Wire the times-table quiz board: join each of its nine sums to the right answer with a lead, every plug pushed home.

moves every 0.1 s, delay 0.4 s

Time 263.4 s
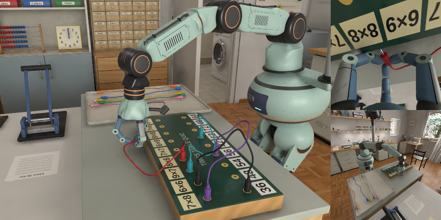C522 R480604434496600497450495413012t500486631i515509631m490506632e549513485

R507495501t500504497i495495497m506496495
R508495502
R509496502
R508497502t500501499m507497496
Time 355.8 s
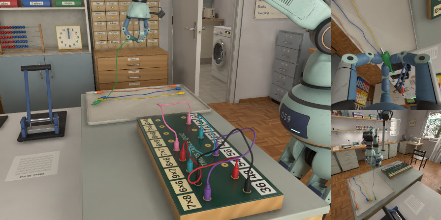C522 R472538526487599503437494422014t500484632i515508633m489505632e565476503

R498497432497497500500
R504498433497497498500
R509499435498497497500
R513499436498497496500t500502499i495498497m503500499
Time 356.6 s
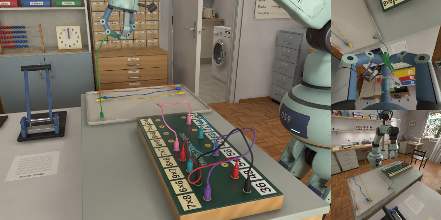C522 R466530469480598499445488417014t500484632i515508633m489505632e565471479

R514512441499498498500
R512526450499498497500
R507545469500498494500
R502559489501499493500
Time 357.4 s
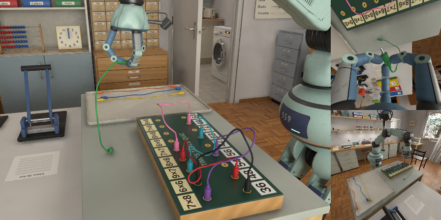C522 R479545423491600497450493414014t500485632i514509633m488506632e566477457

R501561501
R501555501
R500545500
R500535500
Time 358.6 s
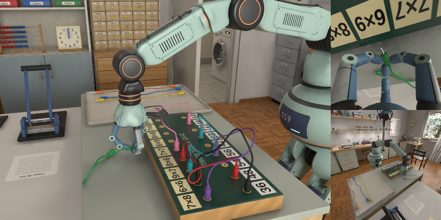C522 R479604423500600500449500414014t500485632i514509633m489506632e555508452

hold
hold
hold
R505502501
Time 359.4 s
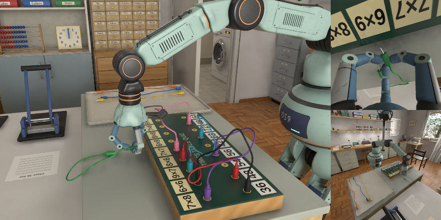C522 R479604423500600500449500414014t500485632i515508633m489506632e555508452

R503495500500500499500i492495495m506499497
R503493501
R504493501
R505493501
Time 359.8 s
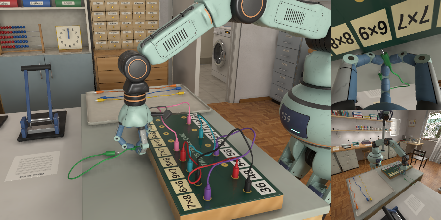C522 R482604424499600500449500414012t500486631i515508632m490505631e556503453

R505494501t500504497i492495495m505497497
R506495501
R507495501
R508496501
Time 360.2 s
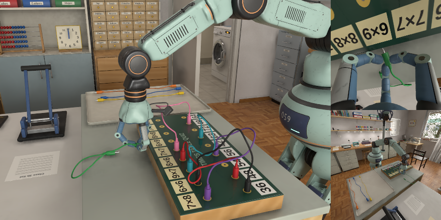C522 R483602424500600500449500414012t500486632i515508632m490505631e556501453

R507496501
Rt500502499i494497496m506499497
Ri495498497m506499496
hold
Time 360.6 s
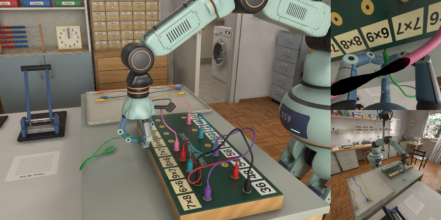C522 R485599425500600500449500414010t500487631i514507632m490504631e558497453

Ri496498498m504497496
Rt500503498
hold
hold
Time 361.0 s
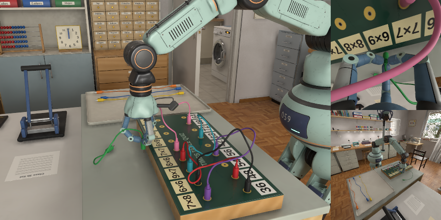C522 R487598425500600500449500414009t500486632i511507631m492506631e558494453

R491499498i496498497m504495496
R480497495t500504497i495497496m505495495
R473491494
R473481494i495497497m505495495
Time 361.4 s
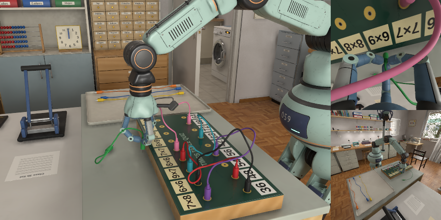C522 R487598425500600500449500414009t500486632i511507631m492506631e558494453

R484467496
R498458499
R516464504
R533481509
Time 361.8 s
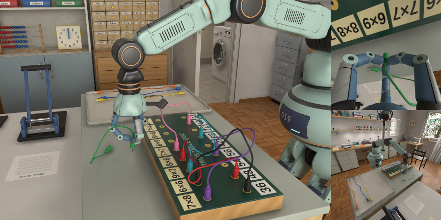C522 R480596423501600500449500414009t500486632i511506631m491505631e556503453

R543492512
R547498513
R545503513
R540507511t500507496i493496495m507496495
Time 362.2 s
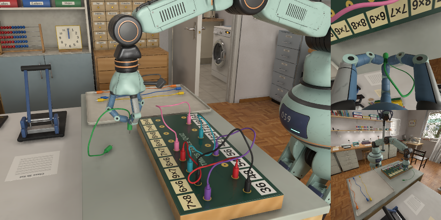C522 R480581424500600500449500414009t500486632i511506631m491505630e557498454

R527514507
R513518504
R504514501
R500506500
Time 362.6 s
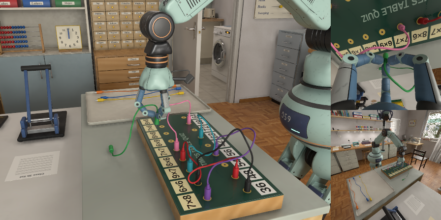C522 R499580429499600500449499414009t500486632i511506631m491505630e568474457

hold
hold
hold
hold
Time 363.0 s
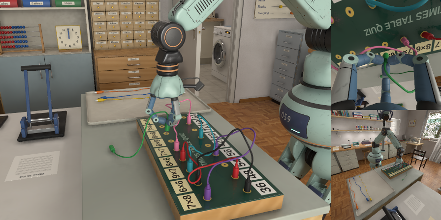C522 R505586431500600500449500414008t500486632i511507631m491505631e570471458

hold
R507503501
R512507502
R510508502
R505508501
R501506500
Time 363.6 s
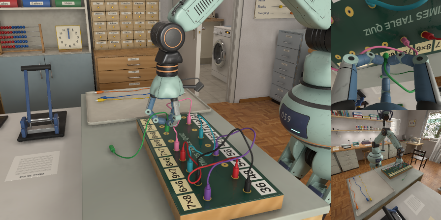C522 R504586431500600500449500414008t500486632i511507631m491505631e570472457

R500502500
hold
hold
R500502500
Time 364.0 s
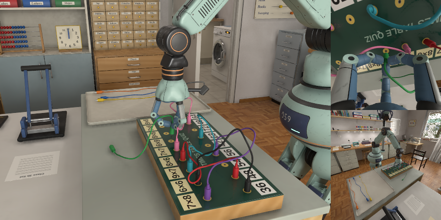C522 R508589432500600500449500414008t500486632i511507631m491505631e571471457

R500504500
R499505500
R499504500
R499504500
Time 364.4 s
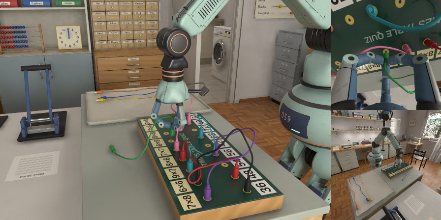C522 R508590432500600500449500414008t500486632i511507631m491505631e570471457

R499504500
R499503499
R499502498
hold
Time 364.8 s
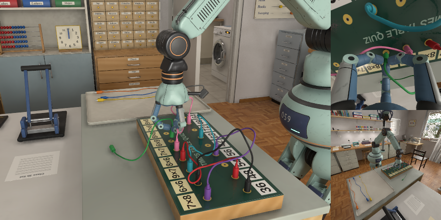C522 R508592432500600500449500414008t500486632i511507631m491505631e570472457

hold
hold
hold
R500504500t500511493i486492490m514492490
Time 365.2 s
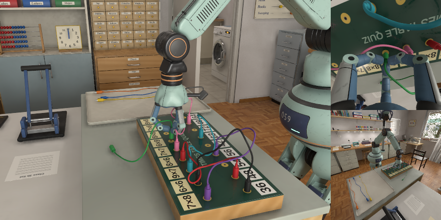C522 R508593431500600500449500414008t500486632i511507631m491505631e569473457

R500506500t500517488i480488481m520488481
R500508499t500518487i478487479m522487479
R500509499t500519486i477486478m522487478
R500510500
R500511500
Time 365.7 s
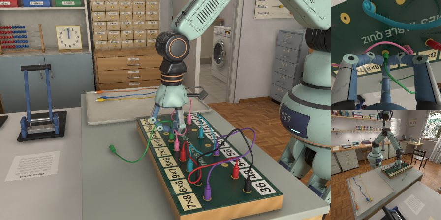C522 R508593431500600500449500414008t500486632i511507631m491505631e569473457

R500513499
R501512499
R500512499
R500511499
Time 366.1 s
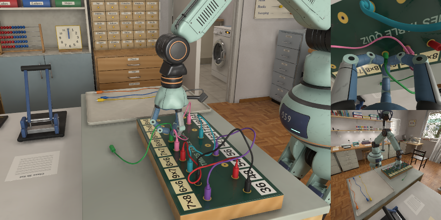C522 R508594431500600500449500414008t500487632i511507632m491505631e568474456

R500508499
R501504499
R501501499
R500499499
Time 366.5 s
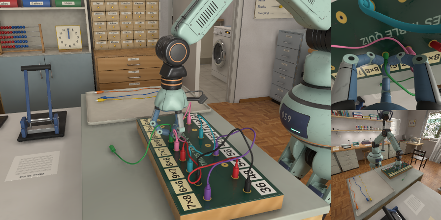C522 R507595431500600500449500414009t500487631i511507631m491506631e568475456

R500499499
Rt500519485i477486476m523486476
hold
hold
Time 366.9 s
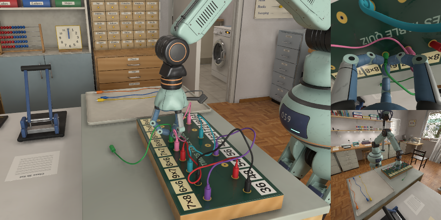C522 R507595431500600500449500414008t500487632i510507632m491506632e568475456

Rt500517488i479487480m521488480
Rt500507494i490493490m510494490
Rt500496499i503501498m496502498
Rt500491501i508504500m490505500
Rt500491501i510505500m489507501
R501499500i508504502m491505502
Rt500498500m497502501
Ri502502501
hold
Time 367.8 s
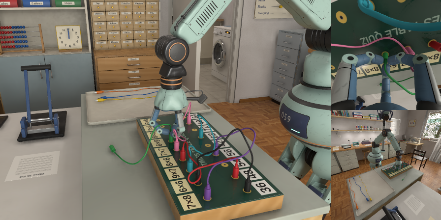C522 R507595431500600500449500414012t500484632i512507631m489506630e568475456

hold
R500496500
R500488500
R500478500
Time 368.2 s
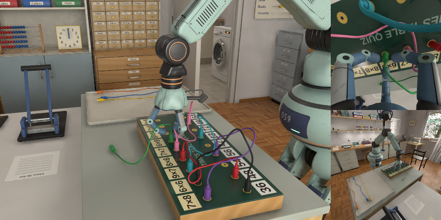C522 R508595431500600500449500414028t500478633i519511632m481511633e568474456

R500468500i499500500
R499462500500494500500
R496458500500483500500i499499500
R488463500500473500500
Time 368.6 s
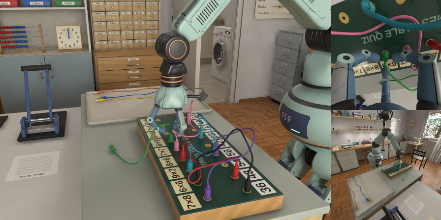C522 R508593431500600500449500414029t500478633i520511633m481511633e569473457

R476474500501464500500
R465485499501459500500
R457494498501458500500
R455501497500458500500
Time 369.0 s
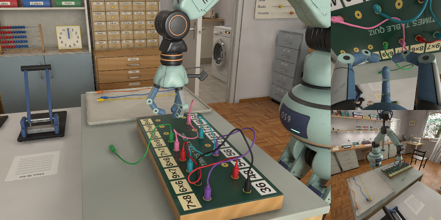C522 R507576431500600500460500408028t500478633i519511633m481511633e575465459

R457506497500458500500
R460511498500462501500
R464518498500471503500
R468529498499482505500
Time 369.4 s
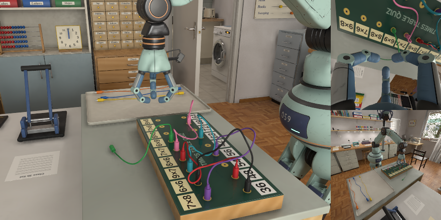C522 R493568430500600500517500401028t500478633i519511633m481511633e569472459

R473539498499493506500
R478543499498498507500
R482542499498500507500
R487535499498501506500
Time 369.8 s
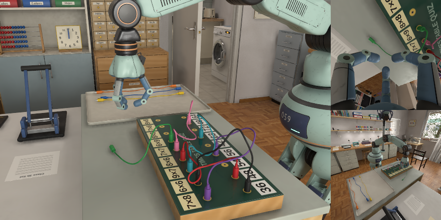C522 R477572429500600500563500422028t500478633i519511633m481511633e557494457

R491526499499501504500
R495515500499500503500
R497506500
hold
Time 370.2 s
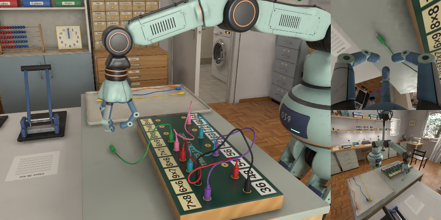C522 R466591429491600497571504430028t500478633i519511633m481511633e553511457

hold
hold
hold
hold
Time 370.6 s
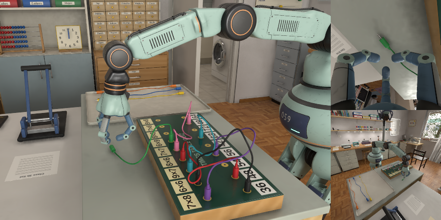C522 R463599428487599496571506429028t500478633i519511633m481511633e552515457

hold
hold
hold
hold
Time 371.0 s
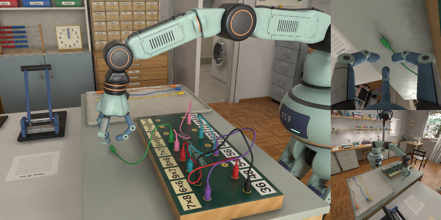C522 R463599428487599496571506429028t500478633i519511633m481511633e552515457

hold
hold
hold
hold
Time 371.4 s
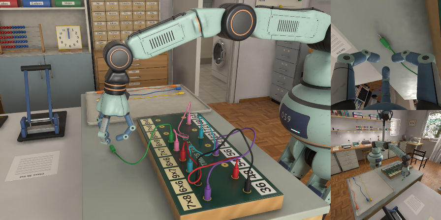C522 R463599428487599496571506429028t500478633i519511633m481511633e552515457

hold
R499506503502497500500
R498513507504493500500
R498518510505491501500
R498519510505491501500
R498517506504494501500
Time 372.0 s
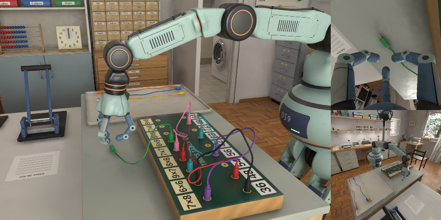C522 R463599428487599496571506429028t500478633i519511633m481511633e552515457

R499516502503498500500
R500512500502500500500
R500509500
R500504500
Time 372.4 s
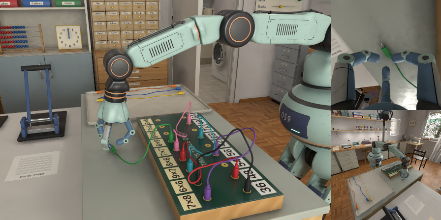C522 R462606432486599500578511439028t500478633i519511633m481511633e551521457

hold
hold
hold
R499503500
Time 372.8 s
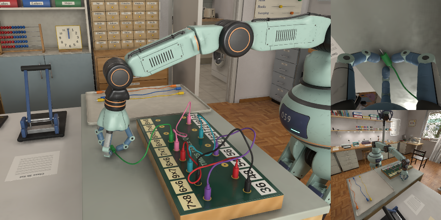C522 R462611433486599503579513441028t500478633i519511632m481511633e551527457

R498504500i501501502
hold
hold
Rt500505500i498499502m504497500
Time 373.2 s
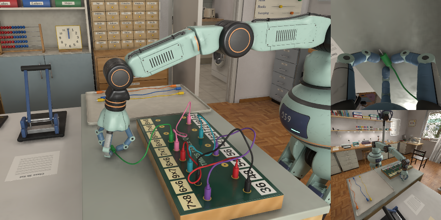C522 R462611433486599503579513441027t500478633i518510632m481511633e551527457

Ri497498502
Rt500505500i497498501m504497500
Rt500504500i497498501m504498500
Rt500499500i501501501m504498500
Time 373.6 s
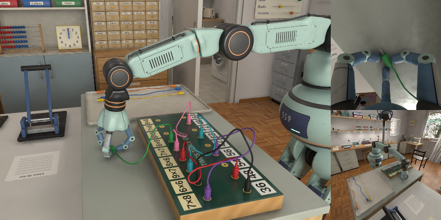C522 R462611433486599503579513441027t500478633i518511631m481511633e551529457

Rm504498500
Rt500500499i501500501m501500500
Rt500504498i497499500m503499498
R500502501
